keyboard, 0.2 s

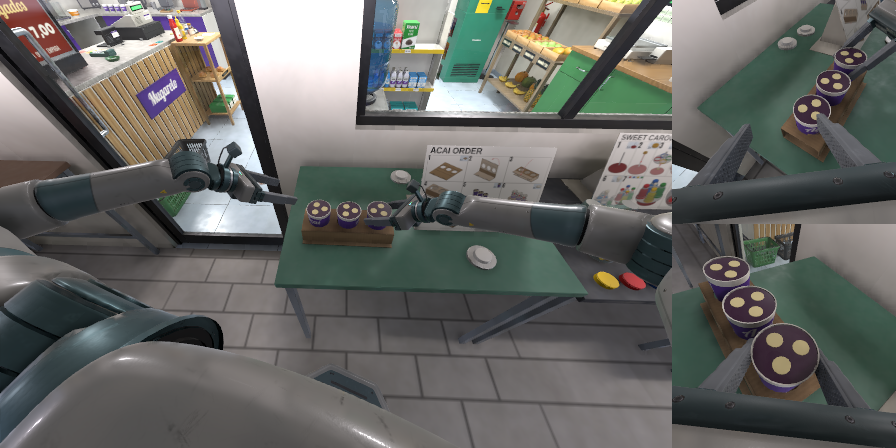R 139 575 518, -56 65 51, 67 0 74, 83. L -164 475 524, 61 64 47, 62 -1 -79, 97. Base. Head 21 50. Camera 671, 0 77 64, 100 0 0

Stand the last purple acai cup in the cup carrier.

R> f6 s1 x6
